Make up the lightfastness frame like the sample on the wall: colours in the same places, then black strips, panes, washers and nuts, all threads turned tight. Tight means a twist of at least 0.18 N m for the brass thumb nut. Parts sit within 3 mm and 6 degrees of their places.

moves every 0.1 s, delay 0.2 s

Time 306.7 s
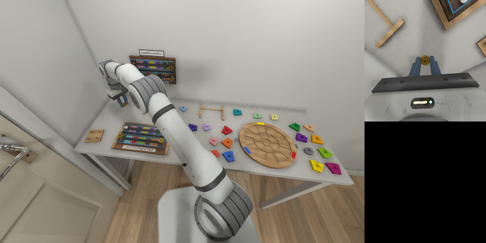C550 R412640401499600500450500413023e473559332

R508499458500461500500
R508499459500461500500
R508500460500462499500
R507500463500465499500
R506500469500470500500
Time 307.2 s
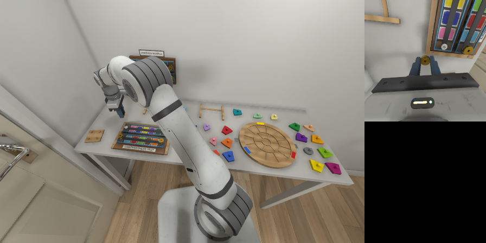C550 R416640378500600501521501402023e479543318

R505504480500480500500
R502509490499490500500
R500511497
R500509500
hold
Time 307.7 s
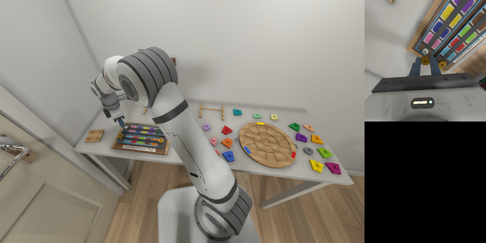C550 R418642367500600500557500418023e480539313

hold
R500500500
hold
hold
R500499500
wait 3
R505501504
R509502507
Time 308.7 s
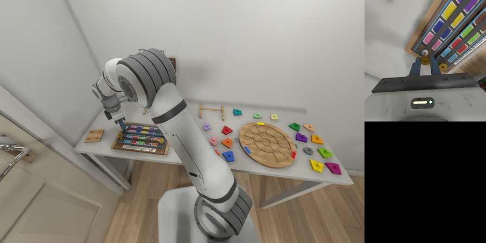C550 R418644367500600500557500418023e480540314

R508503505
R503504501
R500504500
R500504500501504499500
R500502500500523500500
